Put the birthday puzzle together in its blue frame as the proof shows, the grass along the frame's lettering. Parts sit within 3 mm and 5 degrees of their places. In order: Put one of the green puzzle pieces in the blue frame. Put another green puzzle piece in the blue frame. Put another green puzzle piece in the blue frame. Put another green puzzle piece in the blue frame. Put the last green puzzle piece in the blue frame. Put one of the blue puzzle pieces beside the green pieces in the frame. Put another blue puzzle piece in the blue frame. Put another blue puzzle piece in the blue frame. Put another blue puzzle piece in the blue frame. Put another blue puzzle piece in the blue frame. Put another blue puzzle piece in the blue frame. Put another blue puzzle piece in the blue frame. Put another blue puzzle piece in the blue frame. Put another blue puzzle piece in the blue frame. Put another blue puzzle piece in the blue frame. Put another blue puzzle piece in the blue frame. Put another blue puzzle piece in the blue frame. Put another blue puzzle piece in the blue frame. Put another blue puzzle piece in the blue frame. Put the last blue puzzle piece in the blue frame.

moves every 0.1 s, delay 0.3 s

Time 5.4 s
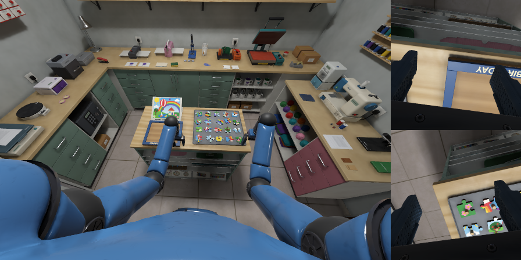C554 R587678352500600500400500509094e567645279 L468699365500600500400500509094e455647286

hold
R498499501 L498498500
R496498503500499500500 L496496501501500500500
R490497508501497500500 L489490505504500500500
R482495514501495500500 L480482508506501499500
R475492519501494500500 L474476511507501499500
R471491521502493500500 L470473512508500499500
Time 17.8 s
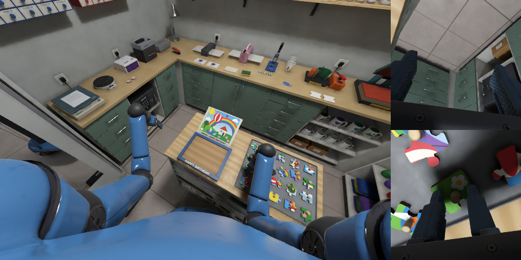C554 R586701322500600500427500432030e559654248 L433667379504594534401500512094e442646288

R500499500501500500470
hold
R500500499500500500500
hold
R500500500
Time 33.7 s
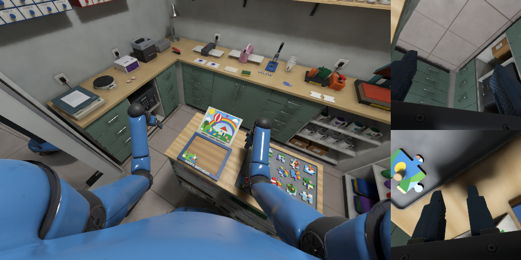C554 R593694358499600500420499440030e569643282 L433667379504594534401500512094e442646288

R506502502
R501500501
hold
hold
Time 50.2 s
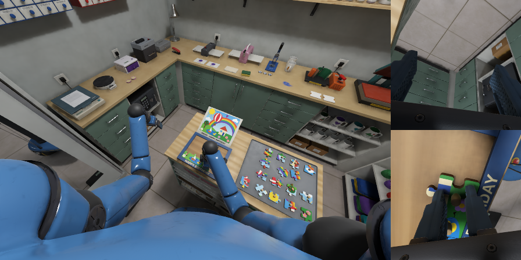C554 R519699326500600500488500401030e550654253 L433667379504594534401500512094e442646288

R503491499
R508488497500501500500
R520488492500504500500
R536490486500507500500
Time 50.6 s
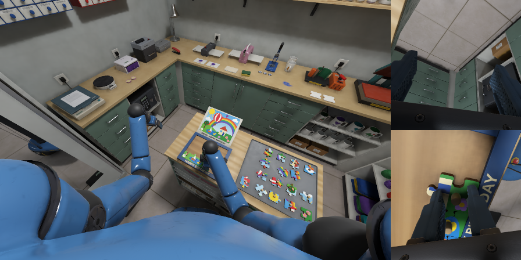C554 R519698326500600500488500401030e550654253 L433667379504594534401500512094e442646288

R549494480500509500500
R557498476500511500500
R560500475499511499500
R560500474499511499500
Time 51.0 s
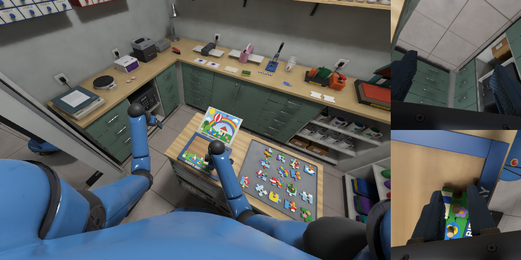C554 R528693322500600500482500402030e553654248 L434667379504594534401500512094e443646288

R559500474500511499500
R559500474500512499500
R558500473500512499500
R559500472500511499500
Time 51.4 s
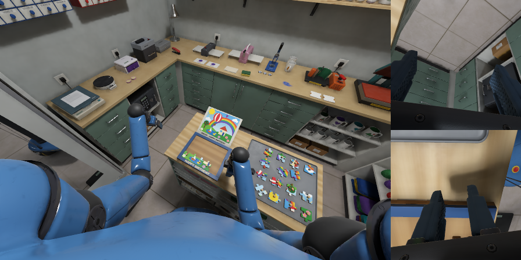C554 R553693312499600500466500406030e556655235 L433667379504594534401500512094e442646288

R559500471500511499500
R558500471499511499500
R558500471499511498500
R558500470499512498500
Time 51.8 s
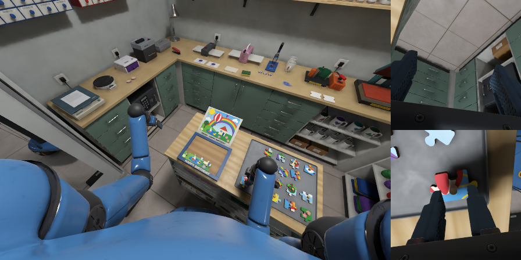C554 R579693300499600501451500413030e551654228 L433667379504594534401500512094e442646288

R558501469499512499500
R558500468499511499500
R558501468499511499500
R557502467499512499500
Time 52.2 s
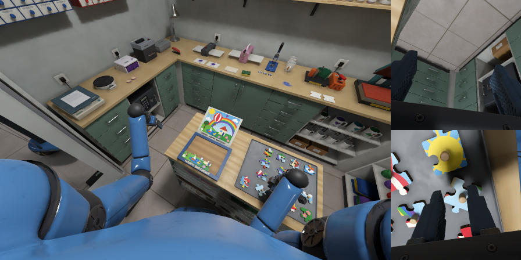C554 R604693287499600501436500423030e549654232 L433667379504594534401500512094e442646288

R555504468500511499500
R550506470500510499500
R538507476499508499500
R523506486499504499500
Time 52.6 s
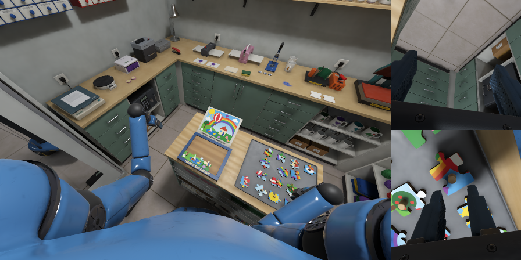C554 R629693273499600500424499435030e559655240 L433667379504594534401500512094e442646288

R511504494499502499500
hold
hold
hold
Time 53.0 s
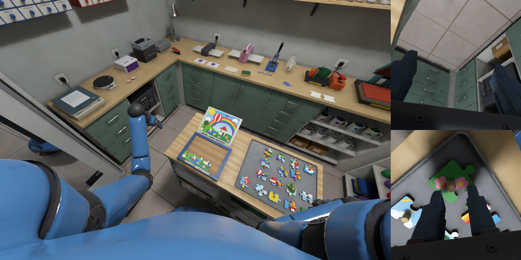C554 R645696263499600501417500444030e570654242 L433667379504594534401500512094e442646288

hold
R501506500
R501511499
R500512499
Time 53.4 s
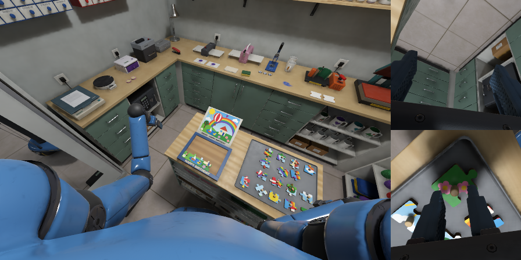C554 R646696262500600500417500445030e570654242 L433667379504594534401500512094e442646288

R500510500
R500506500
hold
hold
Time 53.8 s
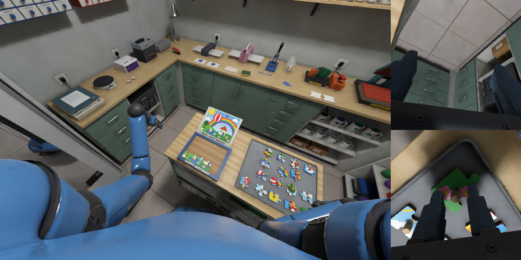C554 R646700262500600500416500445030e570654242 L433667379504594534401500512094e442646288

R500499500500500500470
hold
hold
hold
hold
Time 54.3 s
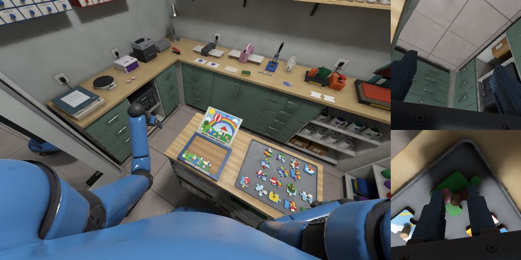C554 R646702262500600500417500445030e570654242 L433667379504594534401500512094e442646288

hold
R500499500
R500494500
R499488500
R495482503500502500500
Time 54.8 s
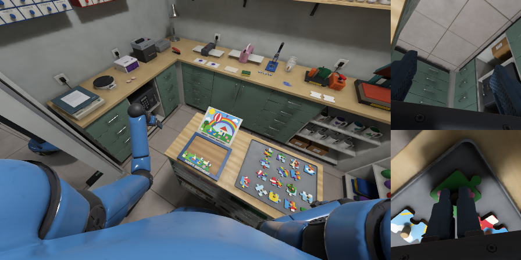C554 R646702262500600500417500445010e570654242 L433667379504594534401500512094e442646288

R488478507500505500500
R474480516500511500500
R460485525500517500500
R449492530500521501500
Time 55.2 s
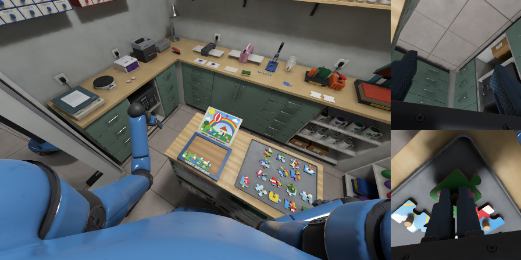C554 R645696263500600500415500447010e569654242 L433667379504594534401500512094e442646288

R444498532501523501500
R443500533501524500500
R443500532500524501500
R442501531501524501500
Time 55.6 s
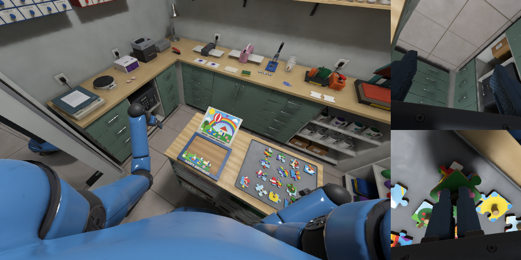C554 R626690274501600500404500471010e560655240 L433667379504594534401500512094e442646288

R442501530501524501500
R441500530501524501500
R440500529501524501500
R440501528501525501500
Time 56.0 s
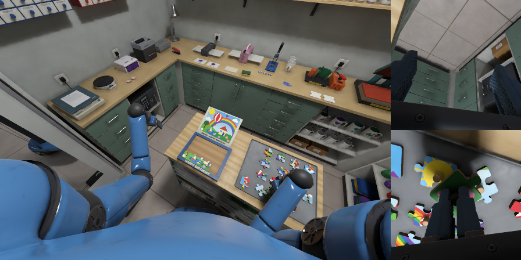C554 R601690288501600500400501508010e550655233 L433667379504594534401500512094e442646288

R440501528501525501500
R440500528501524502500
R439500527500524502500
R438500526500524501500
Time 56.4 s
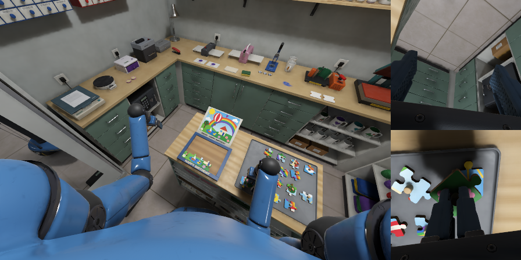C554 R575690301502600500410502543010e552654227 L433667379504594534401500512094e442646288

R439500525500524501500
R443502522501522501500
R450504519501519501500
R466508513500513501500
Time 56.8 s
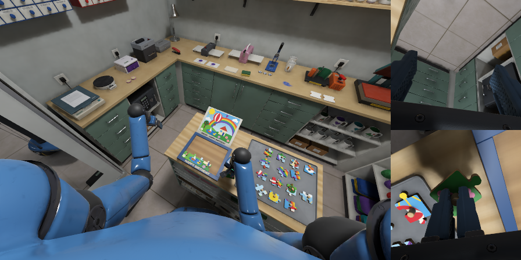C554 R548690312501600500431501572010e556655235 L433667379504594534401500512094e442646288

R482511507500507501500
R493510502
R499507501501501501500
R500504500
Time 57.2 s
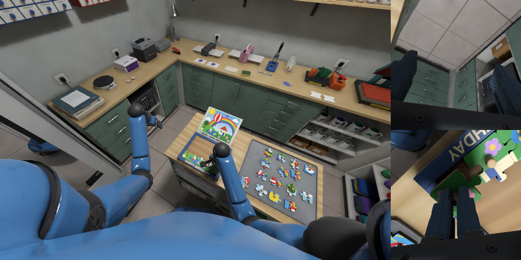C554 R531693319501600499451501587010e554655245 L434667379504594534401500512094e443646288

hold
hold
R500500500
hold
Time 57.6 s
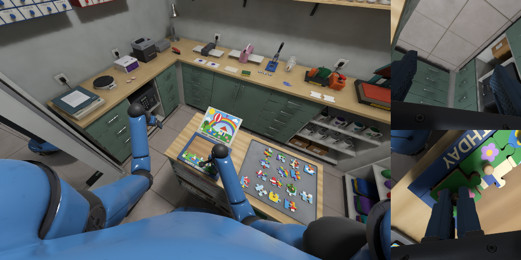C554 R529696319500600500452500588010e553655245 L433667379504594534401500512094e442646288

R500501500
R500502500
R500504500
R500506500
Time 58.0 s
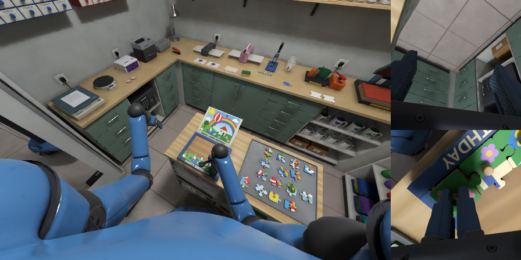C554 R529696319500600500452500588010e554655245 L433667379504594534401500512094e442646288

R500506500
R500505500
hold
hold
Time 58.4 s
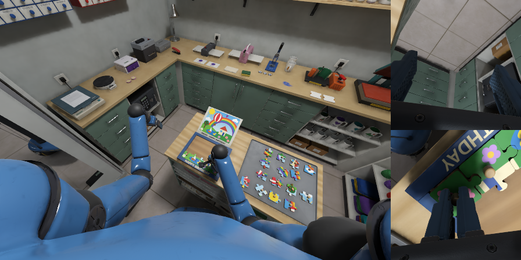C554 R529698319500600500452500588010e554655245 L433667379504594534401500512094e442646288

hold
R500500499500500500520
hold
R500500500
hold
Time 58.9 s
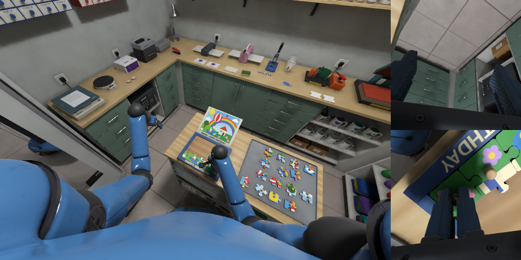C554 R529699319500600500452500588010e554655245 L433667379504594534401500512094e442646288

hold
hold
R500498500
R500495500
R503491499
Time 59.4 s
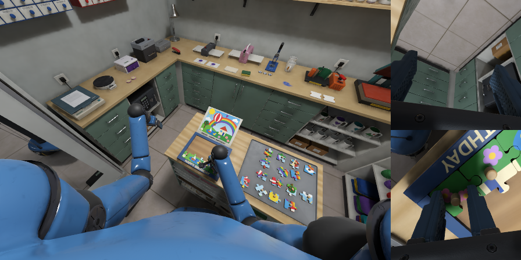C554 R529699319500600500452500588030e554655245 L433667379504594534401500512094e442646288

R508488498500501500500
R520488495500503500500
R537491490499506500500
R551494487500507500500
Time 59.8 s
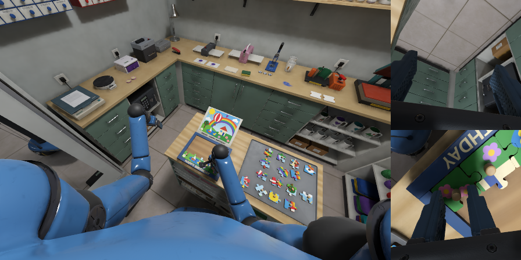C554 R530696319500600500452500588030e554655245 L433667379504594534401500512094e442646288

R559498485500508500500
R562500484500509499500
R562500484500509499500
R563500484500509499500
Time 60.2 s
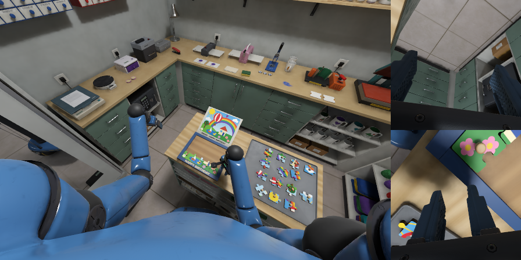C554 R548693315499600500460500592030e556655239 L433667379504594534401500512094e442646288

R563500485500509499500
R563500485499508499500
R564500484499508498500
R564500484500509498500
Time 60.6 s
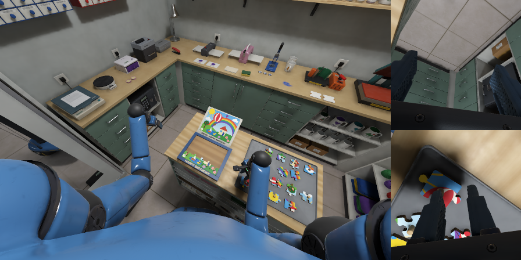C554 R575693308499600500473499596030e555655233 L433667379504594534401500512094e442646288

R563500485500509499500
R563500485499509499500
R564502485499509499500
R561504485500508499500
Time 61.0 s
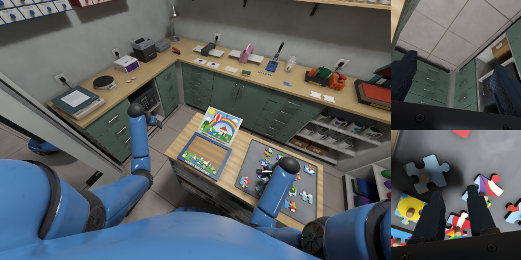C554 R603693301499600500486499599030e556655238 L433667379504594534401500512094e442646288

R556506486500508499500
R543507489499506499500
R526506494499503498500
R512503498500502498500
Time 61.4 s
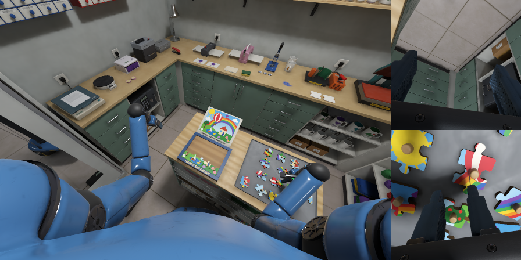C554 R629694294499600500499500600030e566654247 L433667379504594534401500512094e442646288

R504501499
R500500500500500500500
R500500500
hold
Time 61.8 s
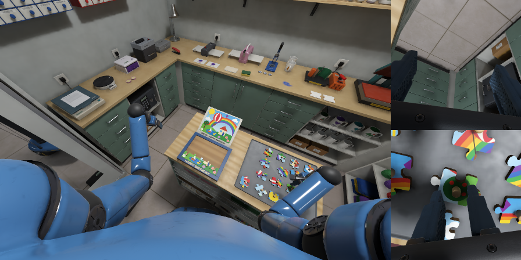C554 R639696292500600500504500600030e573653250 L433667379504594534401500512094e442646288

R500503500
R500508500
R500511500
R500511500
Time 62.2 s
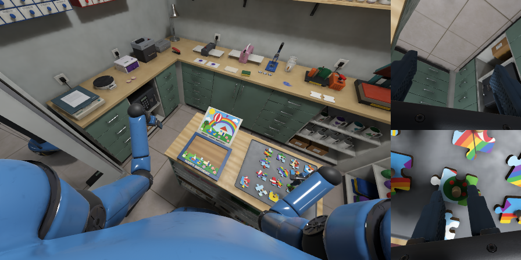C554 R640697292500600500504500600030e573653250 L433667379504594534401500512094e442646288

R500508500
hold
R500501500
hold
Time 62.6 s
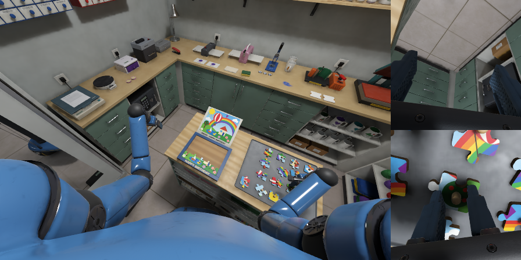C554 R640701292500600500504500600030e573653249 L433667379504594534401500512094e442646288

hold
R500499500500500500470
hold
hold
hold
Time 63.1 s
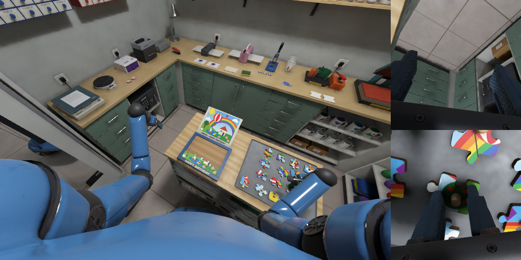C554 R640702292500600500504500600030e573653249 L433667379504594534401500512094e442646288

hold
hold
R500497500
R500491500
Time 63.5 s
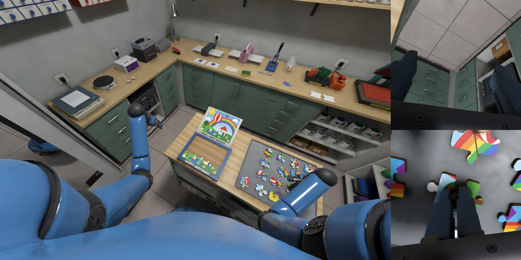C554 R640702292500600500504500600010e573653249 L433667379504594534401500512094e442646288

R497484501500498500500
R492479503500495500500
R480479508500488500500
R463482516500478500500
R450488522500470500500
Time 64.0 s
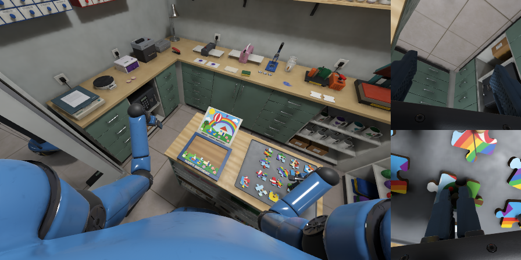C554 R639698292500600500502500600010e573653250 L433667379504594534401500512094e442646288

R443495524500465501500
R440500525500463501500
R439501526500463501500
R439500527500463501500
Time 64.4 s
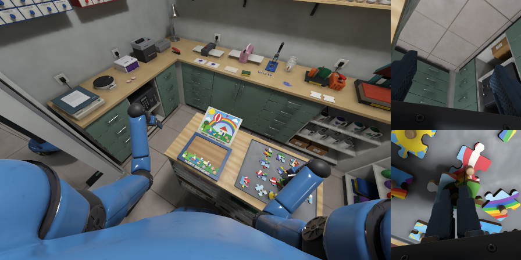C554 R624690299501600500472500596010e566654248 L433667379504594534401500512094e442646288

R440500526500463501500
R439501526501462501500
R439500527501462501500
R439500527500463501500
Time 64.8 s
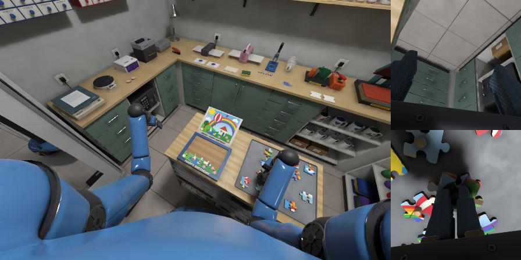C554 R598690310501600499425501566010e559655244 L433667379504594534401500512094e442646288

R439500527500463501500
R439500527500463501500
R439500527500463501500
R439500527500462501500
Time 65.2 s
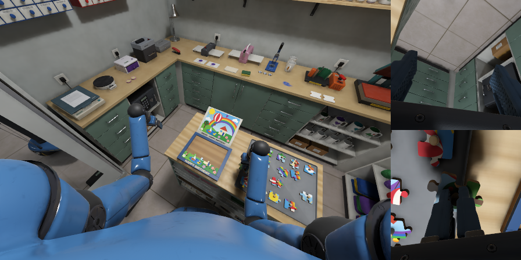C554 R571690321501600500401501515010e557655246 L433667379504594534401500512094e442646288

R439500527500462501500
R438500527500463501500
R438500527501463501500
R439499527501463501500
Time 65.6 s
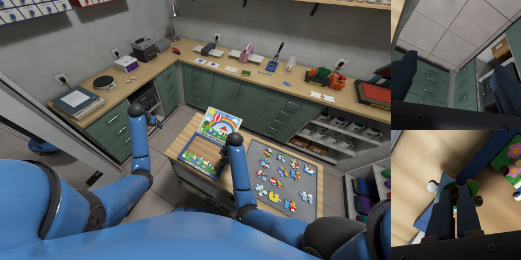C554 R544690333501600500409501459010e553653257 L433667379504594534401500512094e442646288

R439499527500462501500
R441500526500464501500
R446502524501468501500
R459505519501475501500
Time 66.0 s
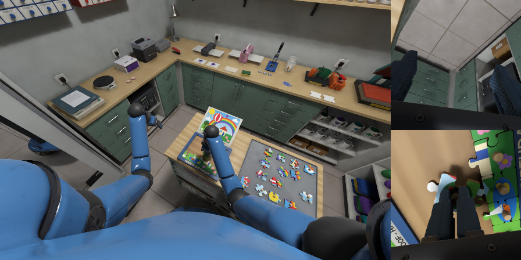C554 R518690344501600500445500417010e544648271 L433667379504594534401500512094e442646288

R476508511500485501500
R489510505500493501500
R497509502
R500505501
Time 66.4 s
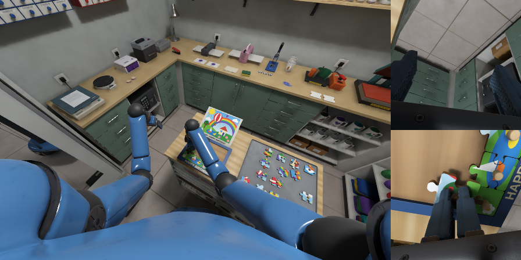C554 R495692354501600500490500401010e532639283 L434667379504594534401500512094e443646288

hold
hold
R500500500
hold
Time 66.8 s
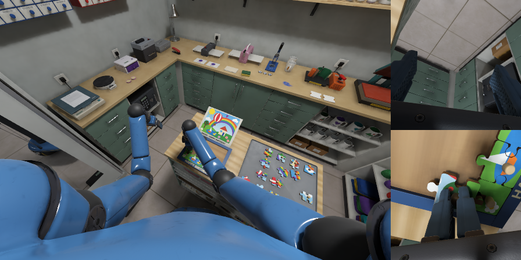C554 R492695355500600500496500400010e530638285 L433667379504594534401500512094e442646288

hold
R501502500
R501504500
R500505499
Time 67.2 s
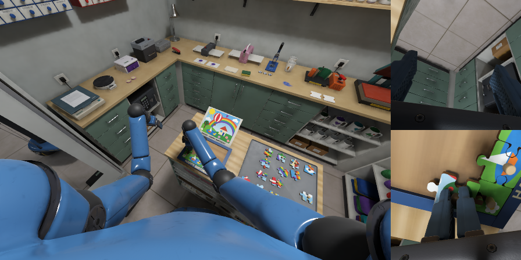C554 R492696355500600500496500400010e531638285 L433667379504594534401500512094e442646288

R500506499
R500506500
R500504500
hold
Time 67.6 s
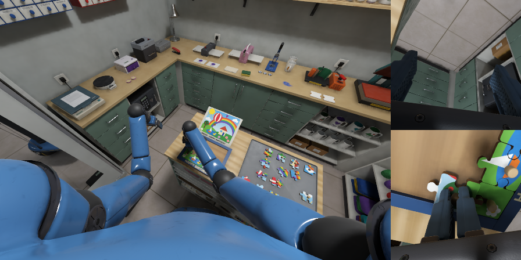C554 R492698355500600500496500400010e531638285 L433667379504594534401500512094e442646288

hold
R500501500500500500520
hold
hold
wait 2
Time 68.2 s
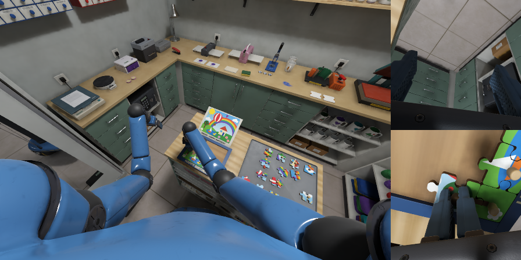C554 R492699356500600500496500400010e531638285 L433667379504594534401500512094e442646288

hold
R500497499
R500494499
R503491500
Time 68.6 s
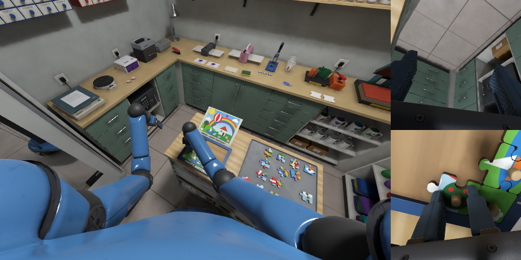C554 R492699355500600500496500400030e531638285 L433667379504594534401500512094e442646288

R508488500500501500500
R520488499500503500500
R537491499500505500500
R550494498500506500500
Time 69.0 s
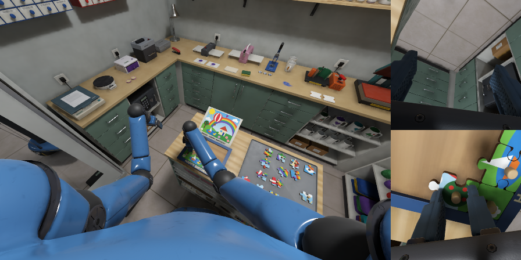C554 R493696355500600500496500400030e531638285 L433667379504594534401500512094e442646288

R557497498500507500500
R560500498500508499500
R561501498500508499500
R560500497499507500500
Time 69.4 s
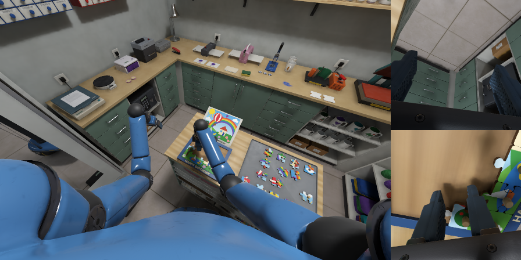C554 R511693355499600500488500401030e538642281 L433667379504594534401500512094e442646288

R560500498500507500500
R561500498500508499500
R561500498500508499500
R560500498500508499500
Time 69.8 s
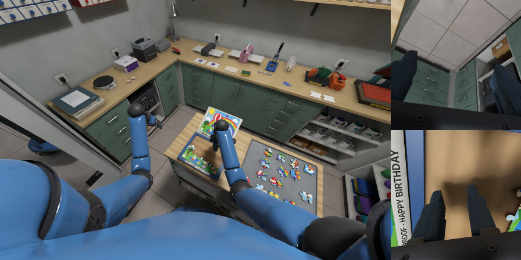C554 R537693354499600500476500403030e549646276 L433667379504594534401500512094e442646288

R560500498500507499500
R560499498500507500500
R560499498500508500500
R560500498500508499500
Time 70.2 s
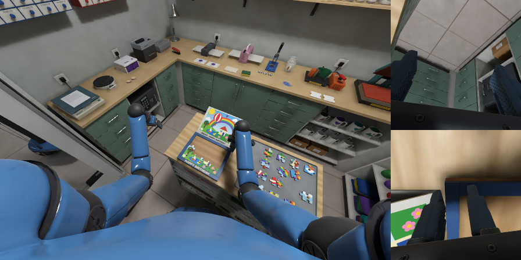C554 R564693353500600500465500406030e557648274 L433667379504594534401500512094e442646288

R560500498500508499500
R560500498500508499500
R560501499500507499500
R557504498500507499500
